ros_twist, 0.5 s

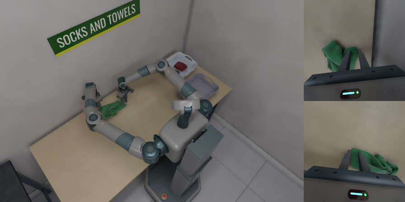R 662 28 41, -2 6 -100, -30 95 7, 29. L 772 226 42, -7 -1 -100, 99 11 -7, 28. Base. Camera -237 527 1487, 42 -39 -82, -66 -75 1

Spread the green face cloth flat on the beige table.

right_twist: {linear: {x: -0.005, y: 0.011, z: -0.030}, angular: {x: -0.01, y: 0.01, z: 0.00}}
right_gripper: {position: 0.022}
left_twist: {linear: {x: -0.013, y: -0.003, z: -0.029}, angular: {x: 0.00, y: 0.01, z: -0.01}}
left_gripper: {position: 0.021}
cmd_vel: {linear: {x: 0.000, y: 0.000}, angular: {z: 0.000}}
